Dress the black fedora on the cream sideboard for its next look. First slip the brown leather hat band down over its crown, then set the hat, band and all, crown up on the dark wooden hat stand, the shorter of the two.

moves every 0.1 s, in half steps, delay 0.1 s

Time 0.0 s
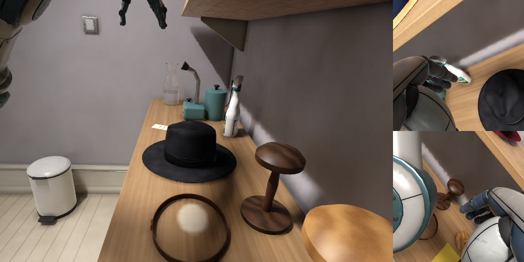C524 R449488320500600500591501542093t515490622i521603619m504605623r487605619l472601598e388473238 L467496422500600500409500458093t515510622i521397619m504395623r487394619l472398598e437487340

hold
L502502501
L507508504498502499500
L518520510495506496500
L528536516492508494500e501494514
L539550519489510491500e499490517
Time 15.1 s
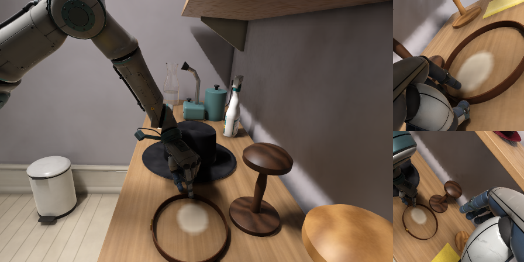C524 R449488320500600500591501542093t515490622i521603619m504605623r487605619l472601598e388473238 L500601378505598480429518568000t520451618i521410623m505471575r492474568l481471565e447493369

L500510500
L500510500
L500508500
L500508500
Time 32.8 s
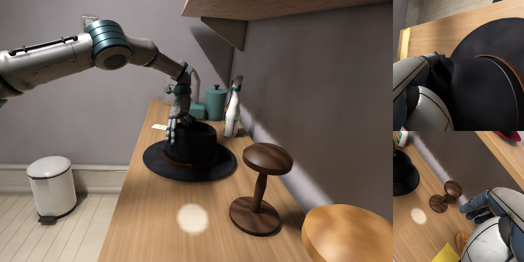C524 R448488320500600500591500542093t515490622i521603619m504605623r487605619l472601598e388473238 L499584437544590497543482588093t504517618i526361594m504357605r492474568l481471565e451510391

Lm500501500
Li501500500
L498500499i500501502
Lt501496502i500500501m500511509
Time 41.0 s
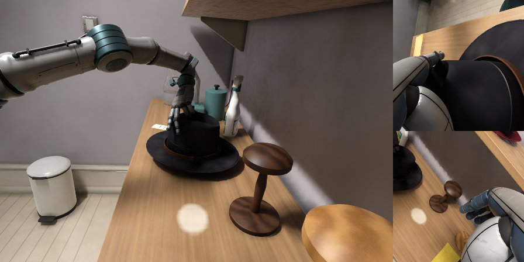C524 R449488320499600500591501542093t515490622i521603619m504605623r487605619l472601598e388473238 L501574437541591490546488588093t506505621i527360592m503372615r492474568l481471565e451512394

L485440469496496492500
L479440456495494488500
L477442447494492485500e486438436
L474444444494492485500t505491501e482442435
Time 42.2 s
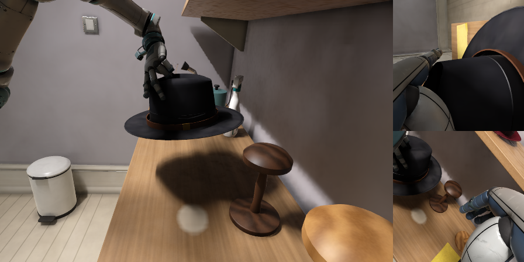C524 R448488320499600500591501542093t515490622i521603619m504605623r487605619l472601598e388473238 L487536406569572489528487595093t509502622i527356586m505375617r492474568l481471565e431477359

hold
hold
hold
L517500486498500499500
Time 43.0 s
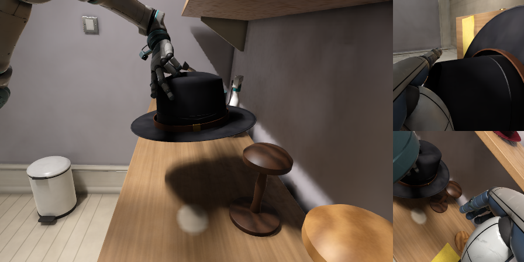C524 R449488320500600500591501542093t515490622i521603619m504605623r487605619l472601598e388473238 L496536398570571489528488595093t508501622i527355586m505375617r492474568l481471565e434479355

L560496451498500496500e527534465
L558496452e524534468
L557498454
L556498455500500497500
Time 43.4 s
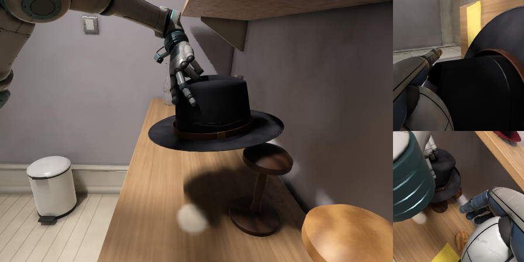C524 R449488320500600500591501542093t515490622i521603619m504605623r487605619l472601598e388473238 L511535386571570488528488595093t508500622i527355586m505376617r492474568l481471565e440488346

L555498457
L553500459
L549500460
L548500462e519536484
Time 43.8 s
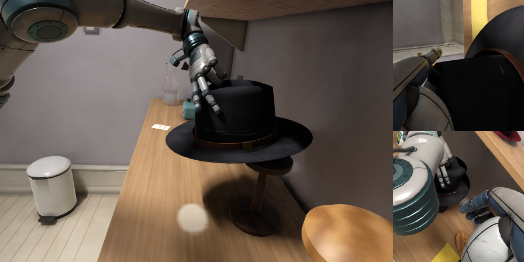C524 R449488320500600500591501542093t515490622i521603619m504605623r487605619l472601598e388473238 L521535378571570488528488595093t508500622i527355586m505376617r492474568l481471565e443493342

L545502465
L541506467
L536506470
L531506476
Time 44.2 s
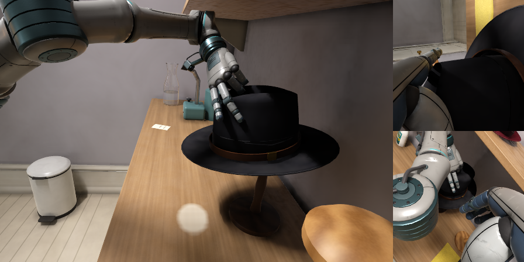C524 R449488320500600500591501542093t515490622i521603619m504605623r487605619l472601598e388473238 L532537369571570488528488595093t508500622i527355586m505377618r492474568l481471565e448502340

L524504481
L515504489
hold
hold
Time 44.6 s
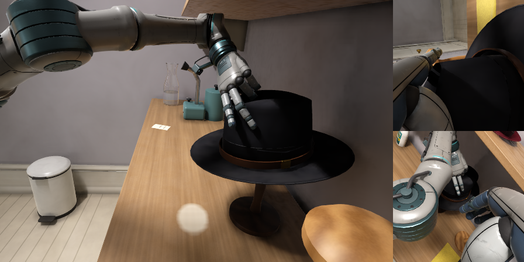C524 R449488320500600500591501542093t515490622i521603619m504605623r487605619l472601598e388473238 L536538367571569488528488595093t508499622i527355586m505377618r492474568l481471565e449504340

hold
L503514500499500502500
L507530501499500504500
L510538501502500507500
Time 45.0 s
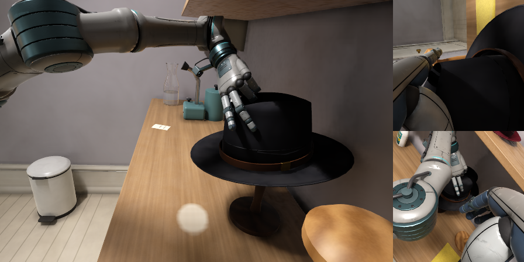C524 R448488320500600500591500542093t515490622i521603619m504605623r487605619l472601598e388473238 L536540367570570488528488595093t508499622i527355586m505377618r492474568l481471565e449505340

L510538498502500510500
L508542496502500513500
L507540498502500513500e515528510
L508538499502498513500
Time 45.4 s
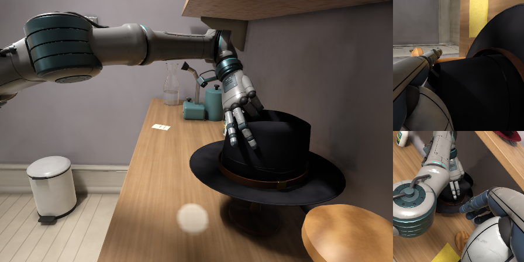C524 R449488320500600500591500542093t515490622i521603619m504605623r487605619l472601598e388473238 L539550366563577489529489595093t508498622i527355586m505378618r492474568l481471565e453511342

L508536499502498513500
L506530500501500508500
L503526500500500506500
L500520500
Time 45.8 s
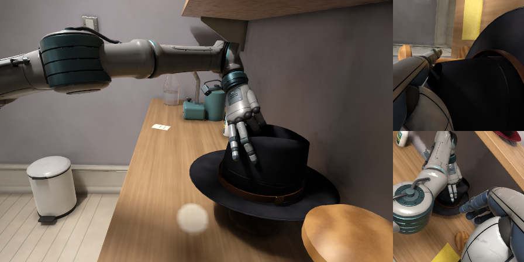C524 R449488320500600500591501542093t515490622i521603619m504605623r487605619l472601598e388473238 L540558366557582491529490595093t508498622i527355586m505378618r492474568l481471565e455515344

L500516500
L500510500
hold
hold
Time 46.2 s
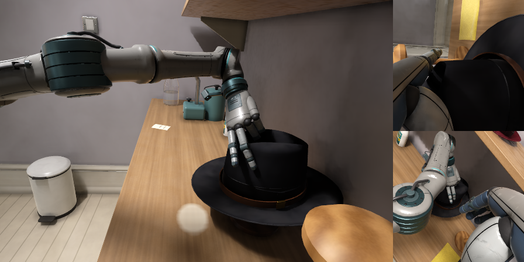C524 R449488320500600500591501542093t515490622i521603619m504605623r487605619l472601598e388473238 L540560366557582491529490595093t507498622i527355586m504376617r492474568l481471565e455516344

hold
Lt511515500i499504506m500485491
Lt517519498m500485490
Lt517517497m501485489
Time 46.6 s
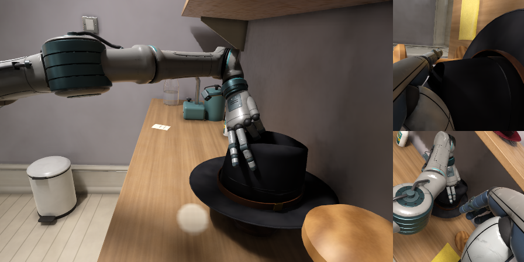C524 R449488320500600500591501542093t515490622i521603619m504605623r487605619l472601598e388473238 L540560366557582491529490595093t513506623i527358589m505370614r492474568l481471565e455516344

L500502500t506511495i500501501m500486487
L500502500t497505497
Lt494502499m499494495
Lt495500499i500499498
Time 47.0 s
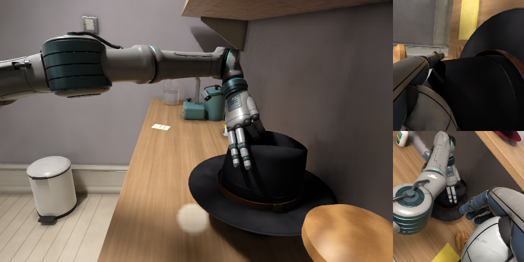C524 R449488320500600500591501542093t515490622i521603619m504605623r487605619l472601598e388473238 L540560366557582491529490595093t521520618i527359592m505352599r492474568l481471565e455516344

Lt497500500i500500499m500501501
Li500501500m500501500
Li500501501
hold
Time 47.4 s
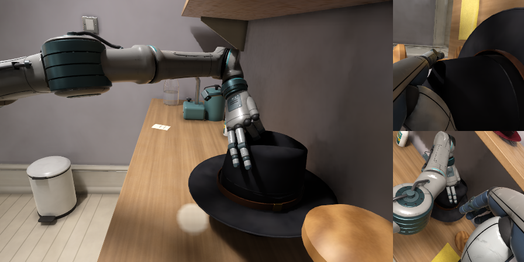C524 R449488320500600500591501542093t515490622i521603619m504605623r487605619l472601598e388473238 L540560366557582491529490595093t517520618i527360591m504353600r492474568l481471565e455516344

hold
L496480502
L490458502
L487448502
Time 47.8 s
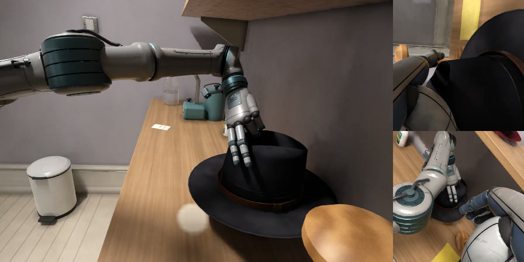C524 R449488320499600500591501542093t515490622i521603619m504605623r487605619l472601598e388473238 L539557366557581491529490595093t517520618i527360592m504353599r492474568l481471565e455515344

L482446503
L462452505
L441464508
L423476511
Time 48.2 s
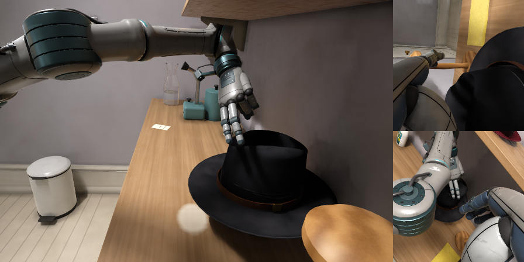C524 R449488320499600500591501542093t515490622i521603619m504605623r487605619l472601598e388473238 L533547367558581491529490595093t517520618i527360592m504353599r492474568l481471565e451508342

L407484514
L402490514e444428479
L402492514e433416496
L403492513e428416508
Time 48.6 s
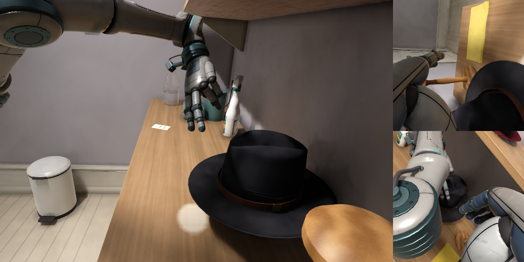C524 R449488320499600500591501542093t515490622i521603619m504605623r487605619l472601598e388473238 L513543370558581491529490595093t517520618i527360592m504353599r492474568l481471565e441495335

L410494513e427424515
L427494509e438440518
L451496506
L475500502
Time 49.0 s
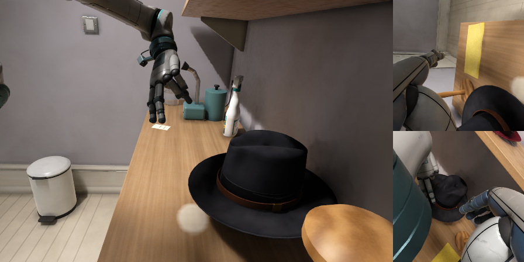C524 R448488320500600500591501542093t515490622i521603619m504605623r487605619l472601598e388473238 L495541373558581491529490595093t517520618i527360592m504353599r492474568l481471565e426479337

L494502500
hold
hold
hold
